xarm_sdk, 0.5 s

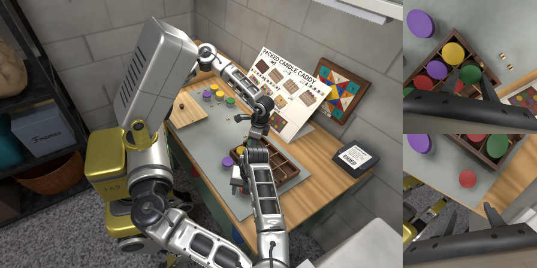R 340 -150 119, 0 0 -100, 89 -45 0, 62. L 475 81 79, 0 0 -100, 60 80 0, 46. Base. Camera 117 -467 818, 15 65 -74, 97 -23 -1
right.set_servo_cartesian([340.4, -150.1, 119.1, -179.9, -0.1, 63.4])
right.set_gripper_position(480)
left.set_servo_cartesian([474.6, 81.1, 79.4, 179.9, 0.1, 143.4])
left.set_gripper_position(355)
base.move(0.0, 0.0, 0.0)

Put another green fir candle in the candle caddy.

right.set_servo_cartesian([340.4, -150.0, 119.1, -179.9, -0.1, 63.4])
left.set_servo_cartesian([474.9, 81.2, 62.8, 179.9, 0.2, 143.3])
left.set_gripper_position(471)
base.move(-0.1, 0.0, 0.0)
